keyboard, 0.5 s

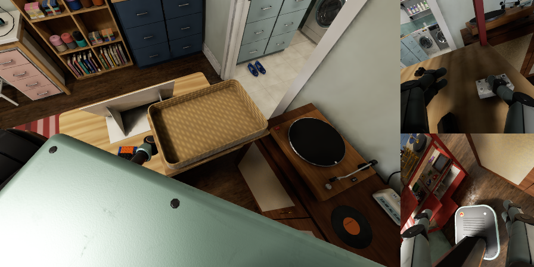R 207 904 -18, -14 81 57, 86 39 -34, 126, tips 0 -75 146, 12 74 147, -12 74 147. L -20 780 389, 86 38 33, 21 33 -92, 74, tips 0 46 145, 12 -45 146, -12 -45 146. Base. Camera 1669, 0 88 47, 100 0 0

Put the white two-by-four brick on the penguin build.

L> f3 s1
